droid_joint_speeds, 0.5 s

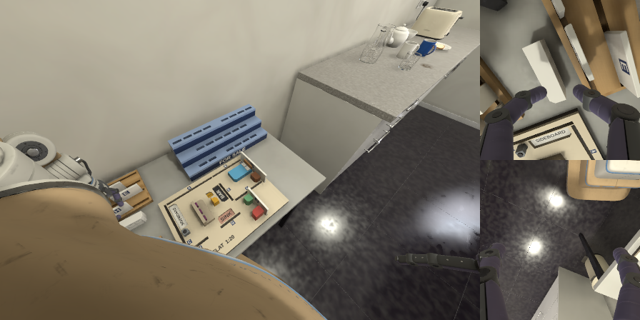R joints 127 49 -118 137 -74 16 84, 280 -301 280, 0 0 -100, 0 100 0, 126, tips 0 -74 146, 0 74 147. L joints 87 119 -121 125 -60 -17 -46, 74 515 101, -1 -2 -100, 74 67 -2, 31, tips 0 24 146, 0 -24 146. Torso joints 561. Base. Head 29 52. Camera 81 37 664, 54 30 -79, 48 -88 0

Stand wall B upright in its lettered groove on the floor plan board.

[0.02, 0.00, 0.01, -0.01, -0.01, 0.02, 0.00, 0.00, 0.000, 0.000, 0.000, 0.000, 0.000, 0.000, -0.10, 0.52, 0.06, -0.66, 0.13, 0.44, -0.47, 0.75, 0.000, 0.000, 0.000, 0.000, 0.000, 0.000, -0.006, 0.000, 0.000, 0.000, 0.00, 0.00]
